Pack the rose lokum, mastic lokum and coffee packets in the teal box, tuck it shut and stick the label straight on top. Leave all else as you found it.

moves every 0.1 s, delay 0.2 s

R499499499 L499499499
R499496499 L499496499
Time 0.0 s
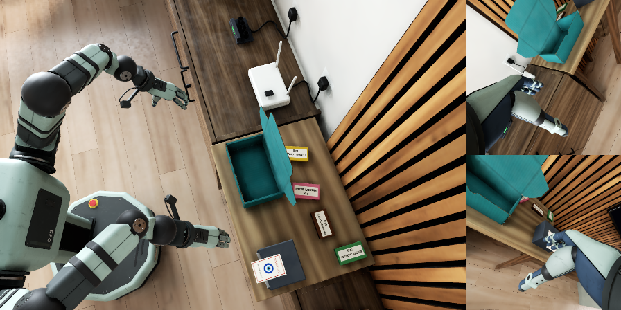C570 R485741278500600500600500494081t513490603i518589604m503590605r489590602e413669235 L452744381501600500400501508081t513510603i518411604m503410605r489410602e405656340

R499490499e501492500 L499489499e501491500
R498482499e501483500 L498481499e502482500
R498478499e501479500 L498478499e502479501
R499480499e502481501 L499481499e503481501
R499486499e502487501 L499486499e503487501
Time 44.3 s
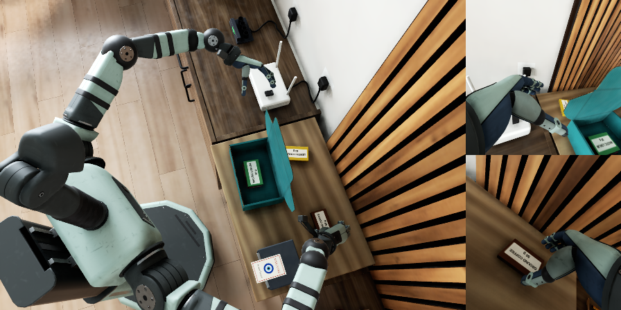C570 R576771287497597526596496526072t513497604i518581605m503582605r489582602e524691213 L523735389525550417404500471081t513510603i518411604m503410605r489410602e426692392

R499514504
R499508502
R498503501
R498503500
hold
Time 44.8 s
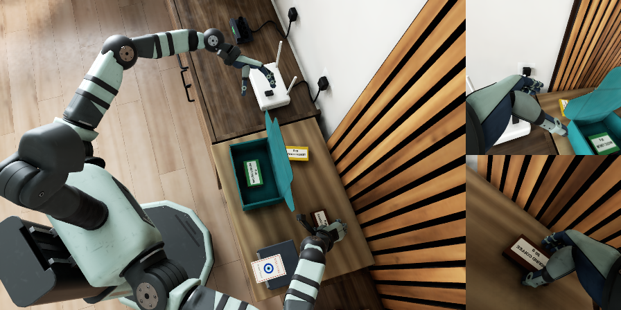C570 R577779289497597526596496527072t513497604i518581605m503582605r489582602e527693218 L522735389525550417404500471081t513510603i518411604m503410605r489410602e426692392

R498502500500499501500m501500500
hold
Rt499501500
Rt500505500i500497500m500496500r500497500
Rt500508500i500493500m500493500r500493500
Rt500511500i500491500m500490500r500490500
Rt500512500i500490500m500489500r500488500
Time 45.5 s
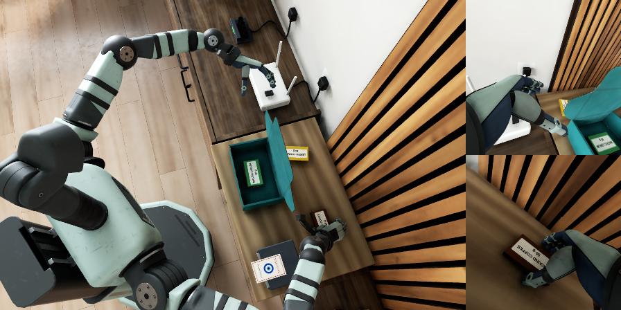C570 R577779290497597526596495527069t513498604i518579605m504580605r489582602e527693219 L522735389525550417404500471081t513510603i518411604m503410605r489410602e426692392

R498503499t499513500i500489500m500488500r500487500
Rt499513500i500489500m500488500r500487500
Rt500504500i500499500m500501500r500494500
Rt500511499i500497499m500500499r500501500
Rt501519498i499494499m500499499r500500501
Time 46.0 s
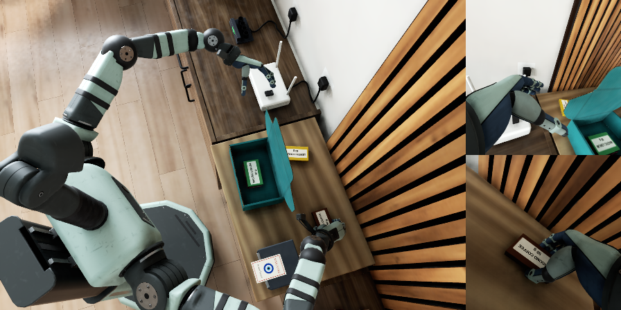C570 R577779290498596526596495527048t513507604i518567606m504568605r490568602e527693219 L522735389525550417404500471081t513510603i518411604m503410605r489410602e426692392

Rt501519498i499491499m500496499r500499500
Rt500519498i500489499m500494500
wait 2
R498500498m500494499 Lt500497501i500503501m500503500r500504500
R497495498 Lt500494501i500507501m500507500r500507500
R494482495499501502500 Lt500491501i500509501m500510500r500509500
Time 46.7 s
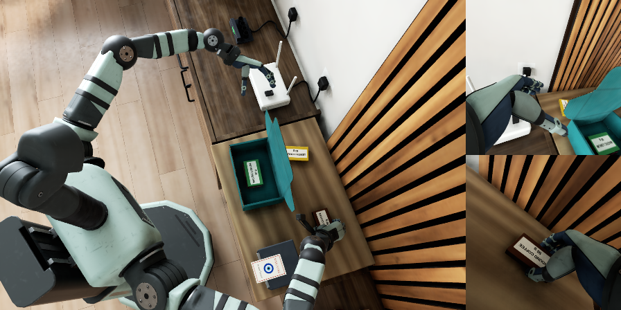C570 R577779290497597526596495527047t513509605i518569605m504569605r490569602e527693219 L522735389525550417404500471081t513510603i518411604m503410605r489410602e426692392

R489469492498503504500 Lt500489500i500510500m500511500r500510500
R479463486495505509500 Lt500489500i500510500m500511500r500511500
R468464482493507513500 Lt500489500i500510500m500511500r500511500
R459467484491509513500 Lt500494500i500503500m500502500r500506500
R453472488490510513500e492475507 Lt501481498i500510499m500506499r500504500
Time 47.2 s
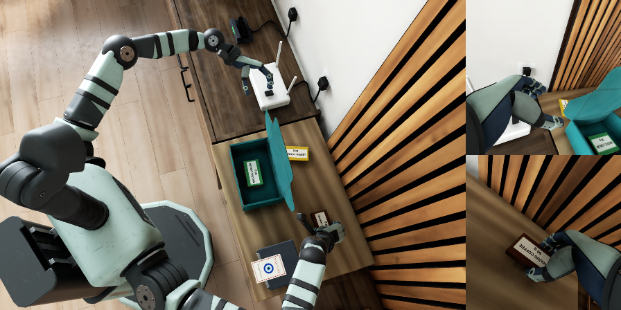C570 R572769286491597523597503524047t513509605i518569605m504569605r490570602e523688214 L523735389525550417404500471060t513497605i518425606m503424605r490424602e426692392

R449477494489509512500e494473516 Lt500499500i500501500m500503500
R447481499488508511500e495470524 Lt500494500i500505500m500504500
R446484507489507509500 Lt499506500i500498500m500500501
R448488516491505507500 Lm500499500
R454493528496502502500 Lm500499500
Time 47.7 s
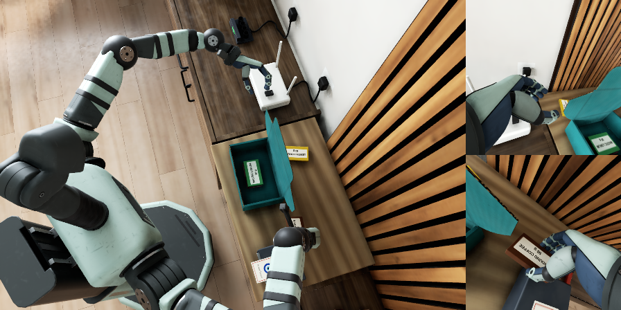C570 R547755280473596509596527505047t513509605i518569605m504569605r490570602e518674217 L523735389525550417404500471040t513485604i517433605m503432605r490431602e426692392

R463497540501499497500 Lt500502500
R473500548505496493500
R480501551508494490500
R484502553510494488500e496496552
R487503553511494487500e494500553
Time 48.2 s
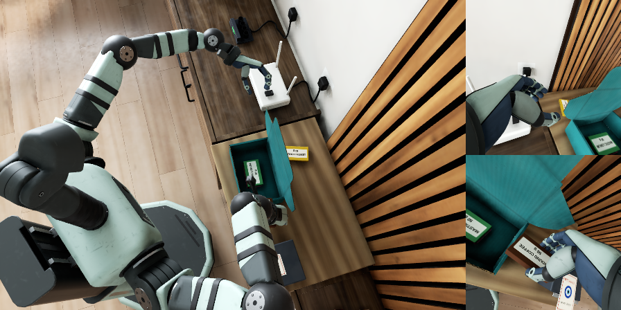C570 R526752297473596505596527502047t513509605i518569605m504569605r490570602e516661240 L522735389525550417404500471045t512489604i518432605m503432605r490431602e426692392

R490504551511493486500e492504552
R492506546510493487500
R495507533508495491500
R497507519505497494500
R499504507
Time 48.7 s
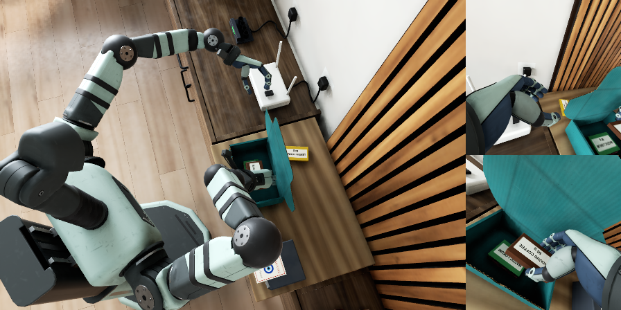C570 R520754326494598521598502517047t513509605i518569605m504569605r490570602e511661268 L522735389525550417404500471045t512489604i518432605m503432605r490431602e426692392

hold
R500499498501500500500
hold
R500499499
hold
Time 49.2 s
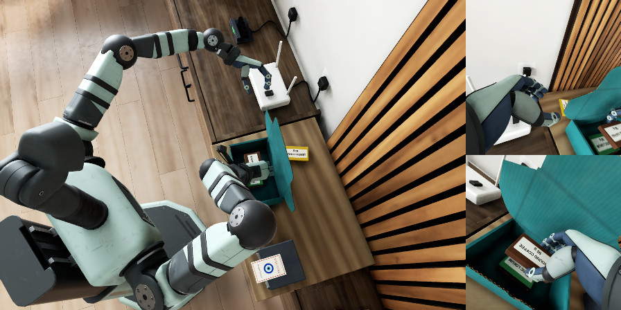C570 R519757331499597526598496520047t513509605i518569605m504569605r490570602e510663274 L522735389525550417404500471045t512489604i518432605m503432605r490431602e426692392

R500499500 L499499499 B500500499
L498499500 B499501498
R500499501500499500500 L498499501500499500500 B499502496
R500499502 L497499501 B499503494
R500499503500498500500 L496499503500498500500 B498504492
R500500504500498500500 L496500504500498500500 B497505491
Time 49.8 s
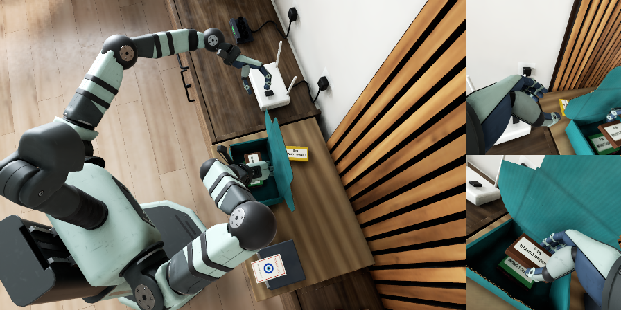C570 R520756331499597526598496520047t513509605i518569605m504569605r490570602e510663273 L522735389525550417404500471045t512489604i518432605m503432605r490431602e426692392

R500499504500498500500 L496499504500498500500 B497505490
R501499505500498500500 L495498504500497500500 B497506488
R502500506500497500500 L495499505501497500500 B497507486
R501500507500497500500 L495499506501497500500 B497508485
R501499508501497500500 L494500508500497500500 B496508484
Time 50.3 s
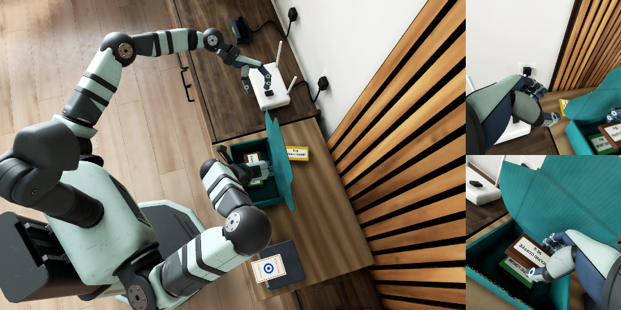C570 R520756331499597526598496520047t513509605i518569605m504569605r490570602e508664271 L522735389525549417404500471045t512489604i518432605m503432605r490431602e425691394

R501499508501496500500 L493499509500497500500 B495508482
R501499508500496500500 L493498508500496500500 B495509481
R502499508500496500500 L493498507500496500500 B495510480
R502499510500496500500 L493500509500496500500 B495511479
R503499511500496500500t501519497i499489499 L492500511500496500500 B495511478
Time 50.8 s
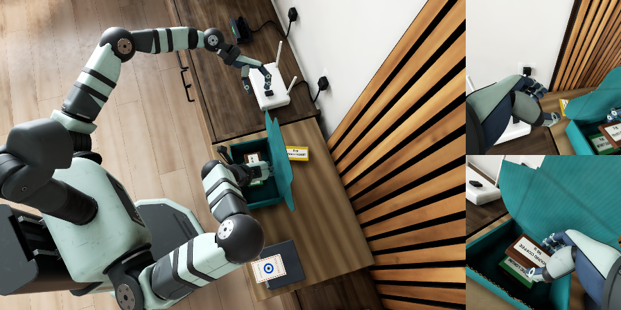C570 R520756331499597526598496520047t513509605i518569605m504569605r490570602e504665267 L522735389525550417404500471045t512489604i518432605m503432605r490431602e425689396

R502499511501495500500 L492499511500495500500 B495511478
R502499511501495500500 L492499511500495500500 B495511477
R502499510500495500500 L492499510500496500500 B494512476
R502499511500495500500 L492499510500496499500 B494512476
R502499512501495499500 L491499511501495500500 B494512476
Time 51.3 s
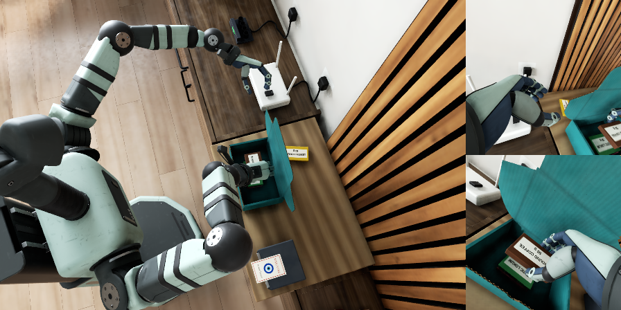C570 R520756331498597526598496520047t513509605i517569605m504569605r490570602e498667263 L522735389525550417404500471045t512489604i518432605m503432605r490431602e425687400

R502499512501495499500 L491499511501495500500 B494512475
R503500511500495500500 L492499511500495500500 B494512475
R502499511500495500500 L491500511500495500500 B494512475
R502499512500495500500 L492499511500495500500 B494513476
R502499511500495500500 L492499511500495500500 B494513476
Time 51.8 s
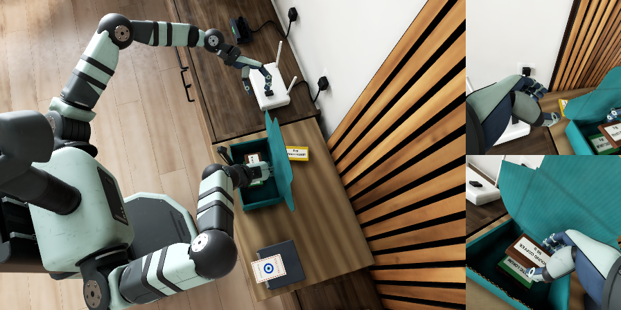C570 R520757331499597526598496520047t513509605i517569605m504569605r490570602e491669260 L523735389525550417404500471045t512489604i518432605m503432605r490431602e424684403

R502499511500495500500 L492499511500495500500 B494512476
R503499511501496500500 L492499510500496500500 B494511477
R503499510501496500500 L492499510500496500500 B495511477
R502499509500495500500 L492499510500496500500 B495511478
R502499510500495500500 L493499510501496500500 B495511479
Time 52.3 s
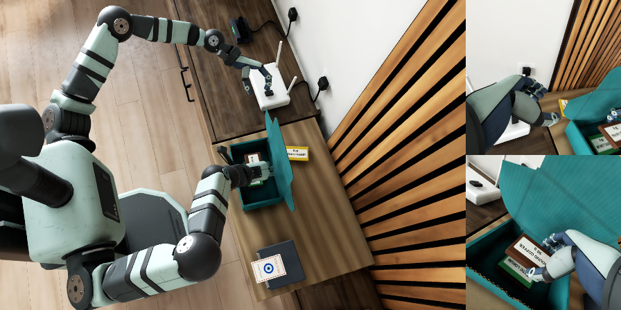C570 R520757331499597526598496520047t513509605i517569605m504569605r490570602e483670259 L523735389525550417404500471045t512489604i518432605m503432605r490431602e424682408

R501499510500496500500 L492499509501496500500 B495510480
R500499509501496500500 L493498508500496500500 B495509481
R501499507501497500500 L494499507500496500500 B495509482
R502499506500497500500 L494499506500497500500 B496509483
R501499507500497499500 L494499507500497500500 B496508484
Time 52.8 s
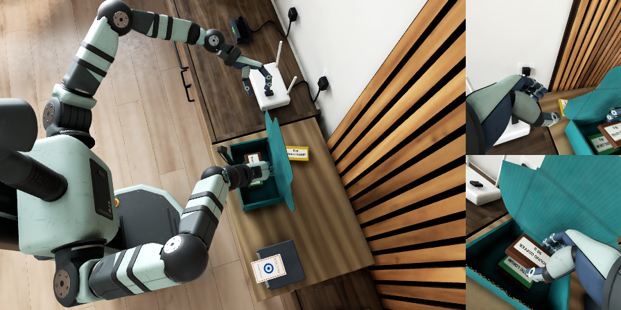C570 R520757331498597526598496520047t513509605i517569605m504569605r490570602e477672259 L523735389525550417404500471045t512489604i518432605m503432605r490431602e425680411

R501499507500497499500 L495500507500497500500 B497507486
R501499505500497500500 L495499505500498500500 B497506487
R501499504 L495498504500498500500 B497505488
R501499503500498500500 L496499503500498500500 B497505490
R500499503 L496499502 B498504492
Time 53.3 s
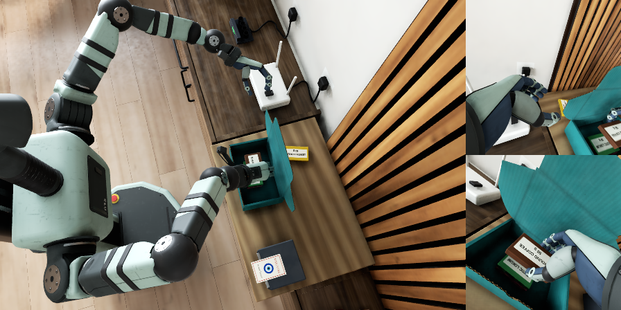C570 R520756331499597526598496520047t513509605i517569605m504569605r490570602e472673259 L523735388525550417404500472045t512489604i518432605m503432605r490431602e425680414

R500499503500499500500 L497499503500499500500 B499503494
B499502495
R499499500501499500500 L499499500501499500500 B499502497
Re503505498
hold
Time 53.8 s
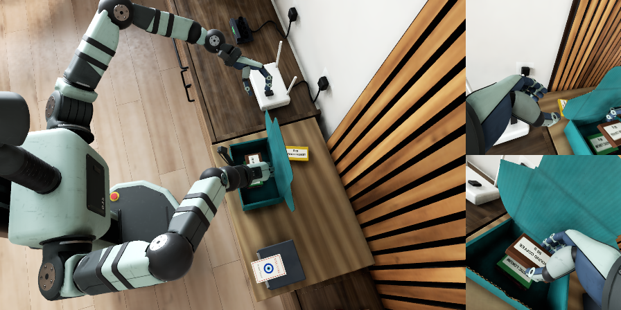C570 R520756330499597526598496519047t513509605i517569605m504569605r490570602e470674260 L523735388524549417404500472045t512489604i518432605m503432605r490431602e425679415

hold
hold
R499505499 L505502497500501500500
R499511498 L513506495500502500500
R500521497500499500500 L525512492500503500500
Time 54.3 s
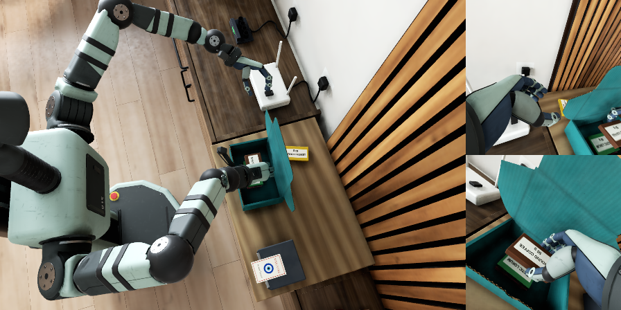C570 R520756330499596526598496520047t513509605i517569605m504569605r490570602e470674259 L523735388525550417404500471045t512489604i518432605m503432605r490431602e425679415

R500527497500498500500t499518497i501489499r499499500 L533516489500504500500
R500526498 L533519483500504500500
R500519499 L528518478500503500500
R498511499 L517515474
R498505499 L508512473
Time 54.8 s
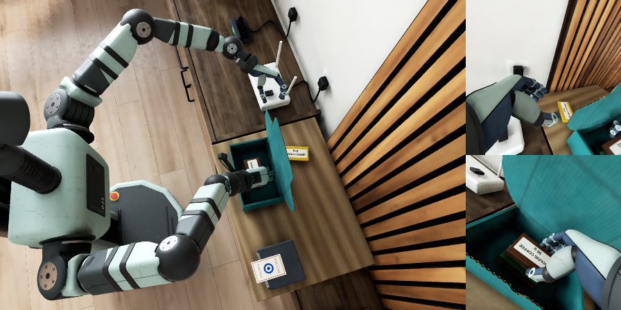C570 R520768330498596526598496521047t512509604i518569605m504569605r489570602e473681260 L536742383519550416402499478045t512489604i518432605m503432605r490431602e439690410

L502509478
L500506484
R499499499t502519497 L500502492
hold
hold
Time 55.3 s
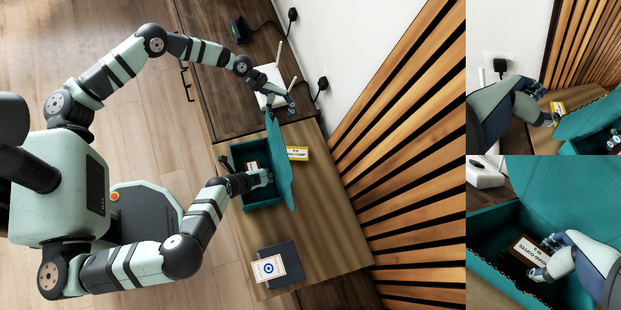C570 R520771330498596526598496521047t512509604i518568605m504569605r489570602e474683261 L542749372518550415402499479045t512489604i518432605m503432605r490431602e446695404

hold
hold
hold
L499498498
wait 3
Rt500509500i499495500m500497500r500499500
Rt501500500i500499500m500499500r500499500
Rt500499500i500501500m500501500r500501500
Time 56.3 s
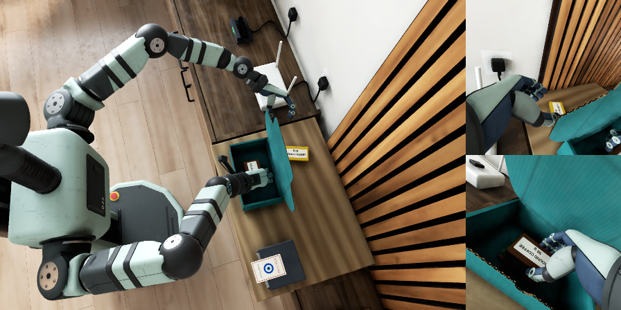C570 R520771330498596526598496521047t513509604i518569605m504569605r489570602e474683261 L542749371518550415402500479045t512489604i518432605m503432605r490431602e446695404

hold
Rt499500500i500501500m500502500r500502500
Ri500501500r500502500
Rt500495500i500505500m500505500r500505500
Rt500493500i500508500m500508500r500508500
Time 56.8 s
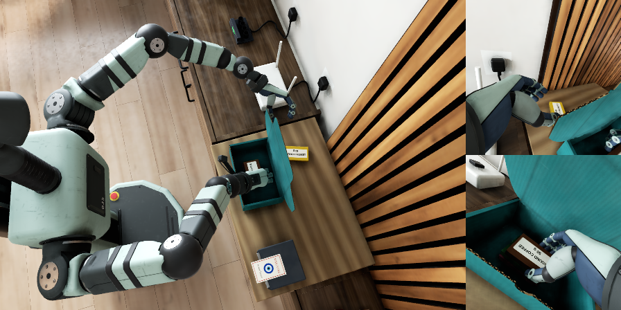C570 R520771330498596526598496521051t513507604i518570606m504571605r489571602e474683261 L542749371518550415402500479045t512489604i518432605m503432605r490431602e446695404

Rt500491500i500510500m500510500r501510500
Rt500490500i500509500m500511500r501509500
Rt500490499i500509499m500511500r501508500
Rt500493499i500507499r500506500
Rr500505500
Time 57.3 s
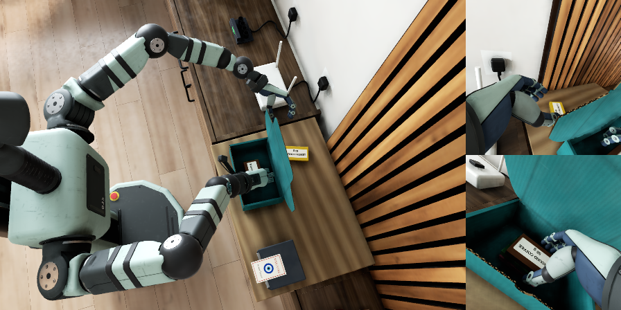C570 R520771330498596526598496521073t513496605i518582606m504582605r489583602e474683261 L542749371518550415402500479045t512489604i518432605m503432605r490431602e446695404

hold
Ri499501500
hold
hold
hold
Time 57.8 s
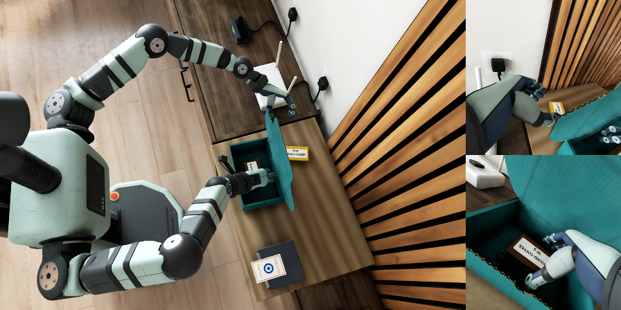C570 R520771330498596526598496521081t513490603i518588604m504590605r490590602e474683261 L542749371518550415402500479045t512489604i518432605m503432605r490431602e446695404

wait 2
R500493500500500497500
R501482501499501493500
R502479503499501488500
R502487504499502484500
R501494504498503482500
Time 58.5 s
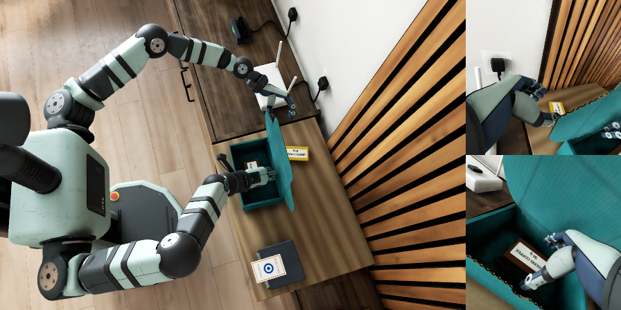C570 R521766330505597525597489521081t513490603i517589604m504590605r490590602e473681261 L542749371518550415402500479045t512489604i518432605m503432605r490431602e446695404

R500495503498503481500
R500495501498503481500
R501495498498503481500
R502494497498503481500e500514519
R502493496497503480500
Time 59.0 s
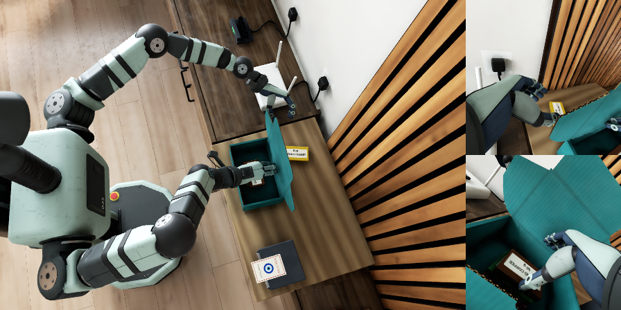C570 R523763332538590521589458517081t513490603i517589604m504590605r490590602e470679271 L542749371518550415402500479045t512489604i518432605m503432605r490431602e446695404

R503496496498503482500
R505501497498503484500
R505504498499502489500 L497499499
R503505498499501494500 L493500499
R502507498 L488501499
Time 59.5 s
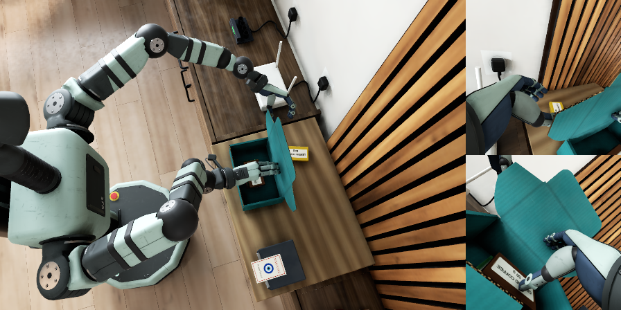C570 R526760331566574516572433516081t513490603i517589604m504589606r490590602e470688280 L542749371518550415402500479045t512489604i518432605m503432605r490431602e446695404

L482501499
Rt500497499 L479501496
Rm499501500 L478501491
Rt500495498 L480500486t500502500
L483499481
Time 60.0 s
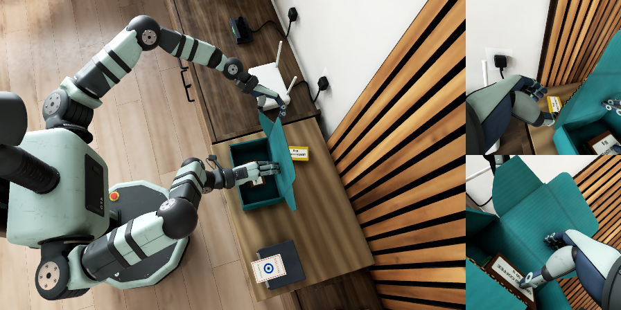C570 R526760331568572515570431516081t513493604i517589604m504589605r490590602e470691282 L533749370519550415402500479044t513488604i518432605m503432605r490431602e442690406

Rt500494498 L488496479501500500500
Rt500494498m500501499 L492493478501498500500t500503501
Rm500502499 L496490478500493500500t501503501
L499491480500487500500
L501491483500483500500
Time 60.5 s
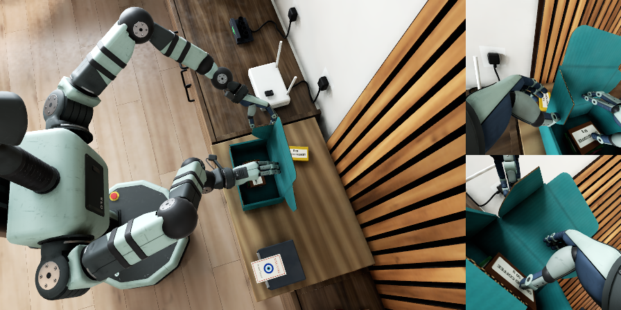C570 R526761331567572515571431516081t513492603i517589604m503589605r490590602e470691282 L526747361521550416403500476046t512490605i518432605m503432605r490431602e439683406

R501506498t501495498 L503491483500482500500r500501500
Rt500496499 L504493485500483500500t501492499i500506500m500503500r500505500
Rt501497499 L505496488500487500500t501490499i500506500
Rt500498499m500501500 L504498493500492500500t501490498i500506499m500505499r500502500
Rt501497499 Lt501490498i500508499m500507499r500502500
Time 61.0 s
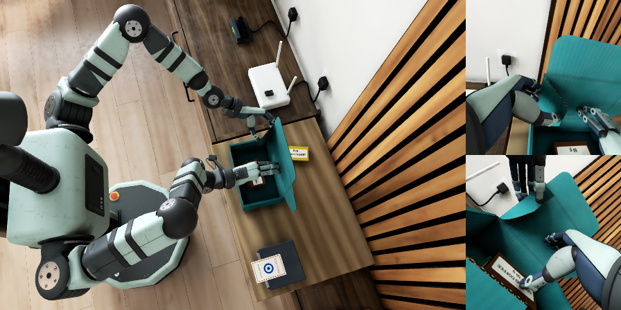C570 R526761331568572515571431516081t513492603i517589604m503590605r490590602e470691281 L528744354545550426415500448043t512488605i517433605m503431605r489433602e439674400

Rt501498500m500501501 L501499496500499500500t501491498i500508499m500507499
Rt501498500m500502501 L500499497t500495500i500506500
Rt501499500 Lt500500501i500504500
Rt502498500i501500500 L500499497t500503501i500501500
Lt500504501m500503500
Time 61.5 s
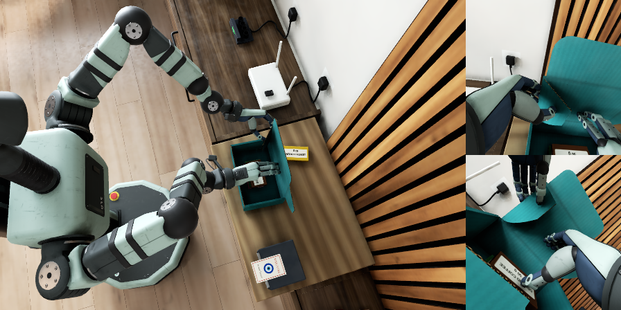C570 R526761331568572515570430516081t512496604i517589604m503589606r490590602e470691282 L529743353549550429418500443027t513477603i517440605m503436605r489435602e440672398

Rt503497499 Lt500504501i500499500
Rt503496499 Lt501495499i500504499m500505499r501502500
Rt504497499m501503499 L502499496500499500500t502484495i500510498m500508498r501503499
Rt504498500 L504499493500498500500t502483495i500511498
L506500491499497500500t502485495i500512497m500510498r500503500
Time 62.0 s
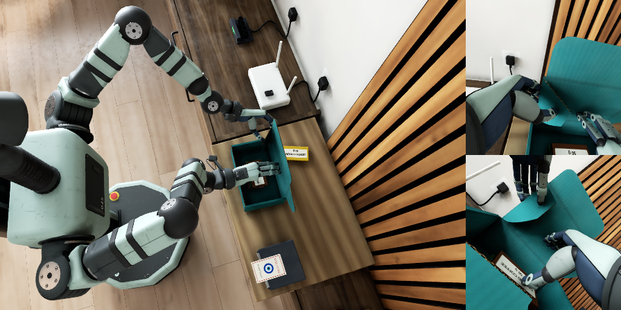C570 R526761331568572515570430516080t512497604i518589604m503589606r490590602e470692282 L529743353549551429418500443028t512478604i517440605m503437605r489435602e440672398

L506500491499496500500t501490497i500511497m501510498r500504500
L504500493500497500500t501492498i499510497m501509498r500505499
L502500495500498500500t501493498i499510497m500508498r500503500
Lt502492497i499511497m500508498r500503500
Rt502496499 Lt502490496i500512496m500509497
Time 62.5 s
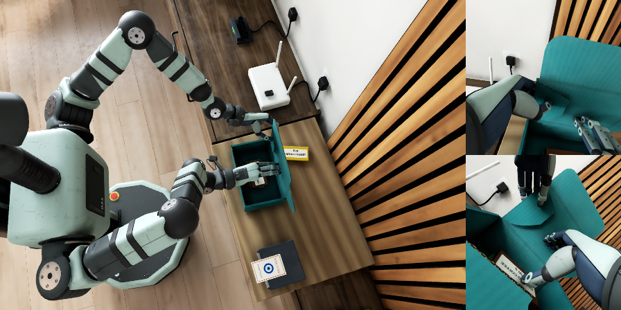C570 R526761331568572515570430516079t514498604i518589604m503590605r490590602e471692282 L532743350553550432421500439003t513463600i517450603m504446604r490440601e442672394

Lt503488495i500513495m500510497r500503499
Lt503487495i500513495m500510497r500504499
Lt503485493i499514494m501511496
Lt503488495i499512495r500503500
Rt501496500 Lt503493498i500509497m500508497r500502500
Lt502497499i501507498
Rt500496499 Lt502499500i500506498m500506498
Lt502501501i500504499
Lt502503502m500505498
Li500503499r500501500
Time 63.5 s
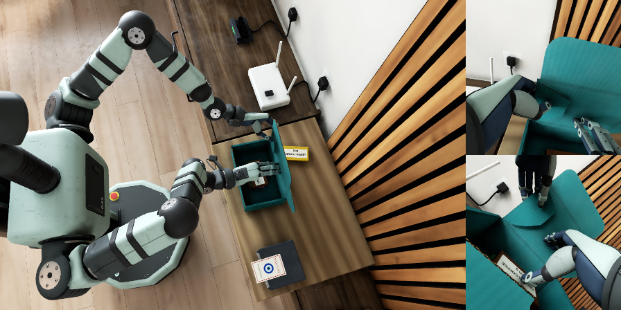C570 R526761331568572515570430516078t515499604i518589604m503590605r490590602e471692282 L532743350554550432422501438002t512464601i518451604m503447605r489441602e443672394

Lt501501501i499501500m500504499
Lt501502500m500503499
Lt501503500i500499500
Lt501503501m500502499
Rm501503500 Lt500501501
